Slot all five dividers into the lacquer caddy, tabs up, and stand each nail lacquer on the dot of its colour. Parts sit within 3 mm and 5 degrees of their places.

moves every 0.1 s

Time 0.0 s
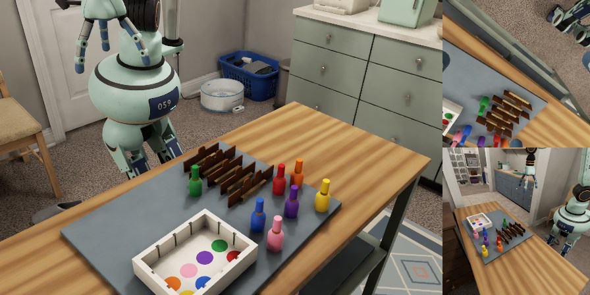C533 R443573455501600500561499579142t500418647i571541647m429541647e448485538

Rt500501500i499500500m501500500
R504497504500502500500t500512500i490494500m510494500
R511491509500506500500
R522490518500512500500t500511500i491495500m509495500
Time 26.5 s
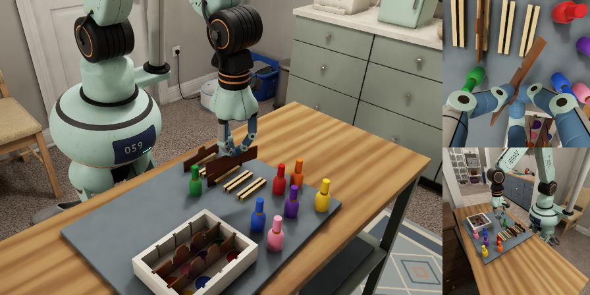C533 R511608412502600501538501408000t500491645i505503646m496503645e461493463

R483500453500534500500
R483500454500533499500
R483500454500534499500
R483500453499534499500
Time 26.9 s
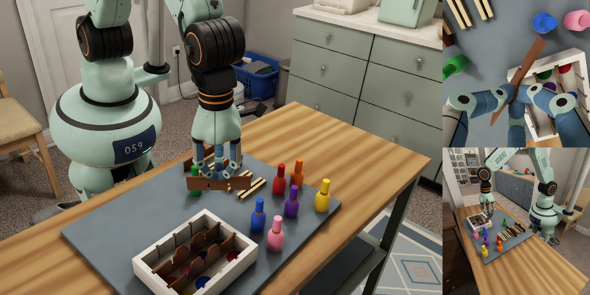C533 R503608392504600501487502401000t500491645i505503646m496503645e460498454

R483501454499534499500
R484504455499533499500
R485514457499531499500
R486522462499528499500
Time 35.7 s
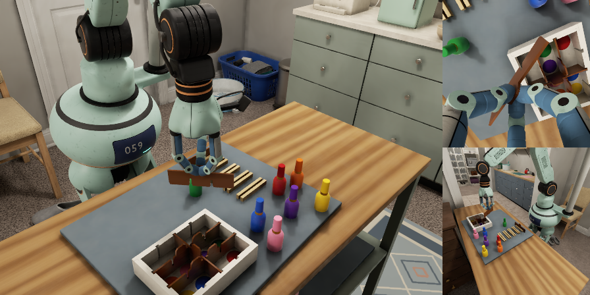C533 R495602390503600501487502401000t500491645i505503644m496503645e456495455

R484508444499533499500
R485516445499532499500
R487527449499529499500
R488534457499525499500
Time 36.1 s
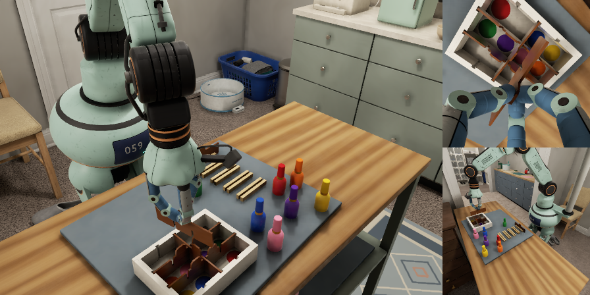C533 R488611364505600499439503421000t500491645i505503644m496503645e456506439

R493530474498516499500
R497521489498507500500
R500510498
hold
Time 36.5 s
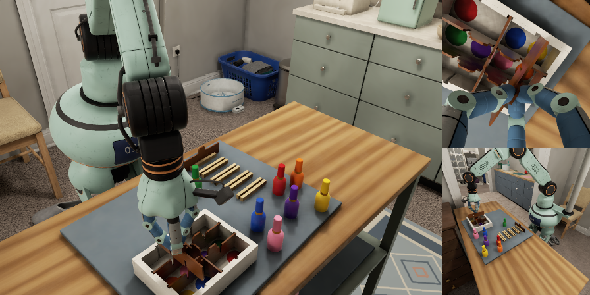C533 R486618359505600498431502428000t500491645i505503644m496503645e457513432

hold
hold
R501501500
R502503500499499501500
R502505500498499502500
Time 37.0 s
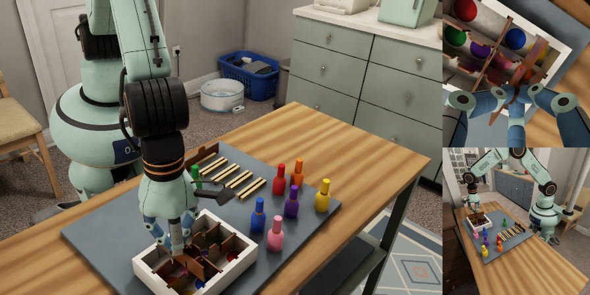C533 R486619359504600497432500427000t500491645i505503644m496503645e457513432

R501506500
R500506500
R499505501
R499505501
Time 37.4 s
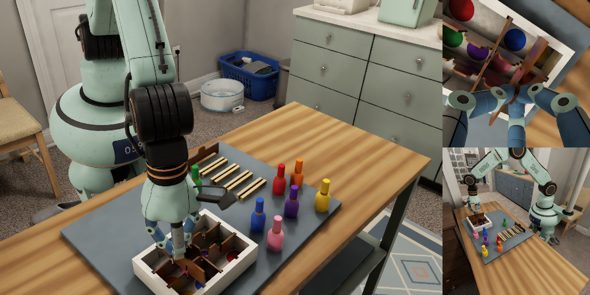C533 R487621359503600495432499427000t500491645i505503644m496503645e458514432

R500505500
R501505500501500501500
R501505499502500502500
R501505499
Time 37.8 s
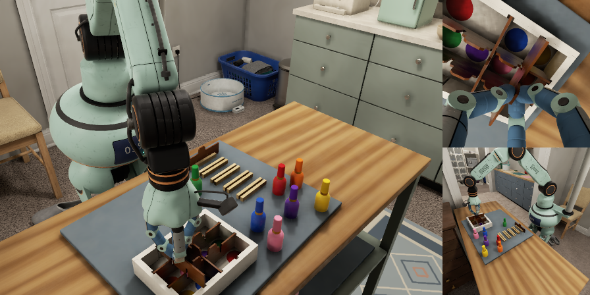C533 R487624359502600497432499427000t500491645i505503644m496503645e458516431

R501506499501500501500
R501506500501500502500
R501505500
R500505499501500501500
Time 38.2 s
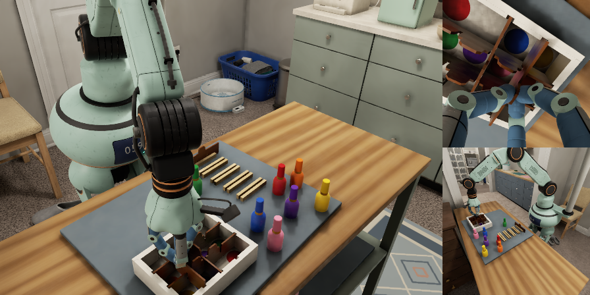C533 R487626359500600498432498427000t500491645i505503644m496503645e460518429

R500506499t500527480i468481468m532481466
R500506500t500514492i482490487m518490486
R500505500t500499500i500500501m500500501
R500504500t500498500i502501500m498501500
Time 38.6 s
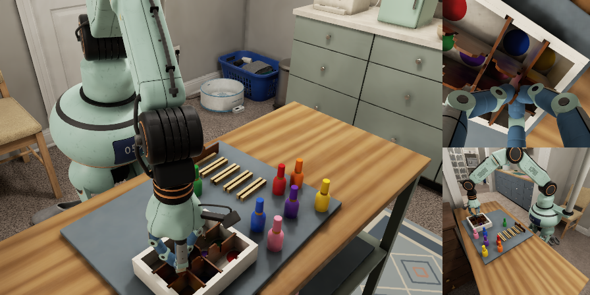C533 R487628359499600499432499427000t500490645i505504645m495503646e460520428

Rt500496500i504502500m497502500
R500500499t500495500i505503500m493504500
Rt500494500i506503501m493504500
Rt500496500
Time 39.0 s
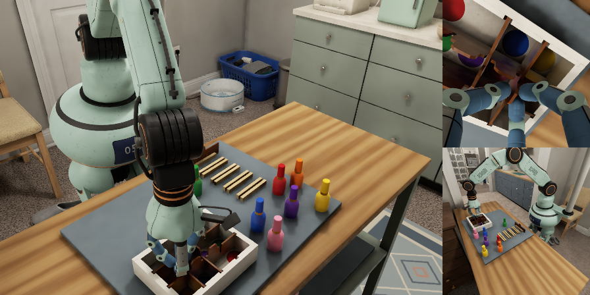C533 R487629358499600499432499427012t500484646i511507646m489507646e460520428

Rt500500501i504502501
Rt500501501m498501501
R500494501
R500485501501499500500t500499500i502501500m498501500
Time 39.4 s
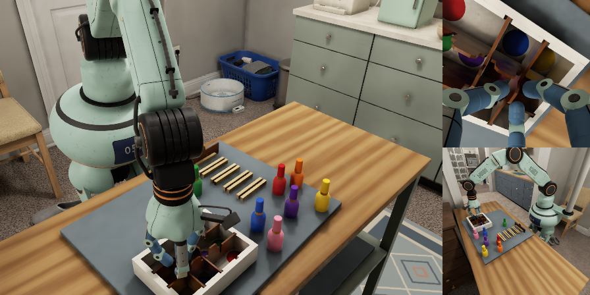C533 R487628359499600499432499427018t500483647i514509647m486509647e460519428

R500477510501495500500t500498500i502501500m498501500
R501472523500489500500
R503477539500481500500
R504490552500475500500m499500500
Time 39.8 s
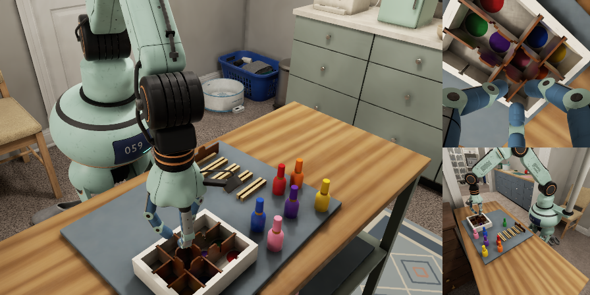C533 R488618368500600499445499416021t500481647i516510647m484510647e459509437

R504498559500471500500
R504500560501470501500
R503500561501470501500
R504500561501470500500
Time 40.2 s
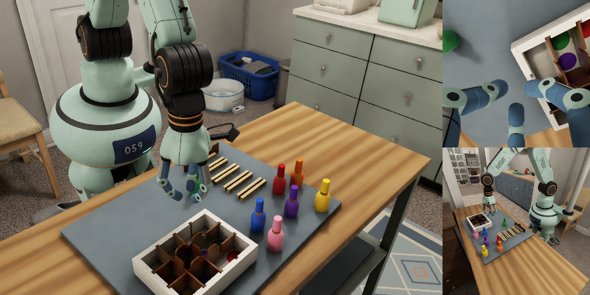C533 R490617394499600498486498401022t500481647i516510647m484510647e457497452

R504500562501470500500
R504501561501470500500
R504501559502471500500
R504501559502471500500
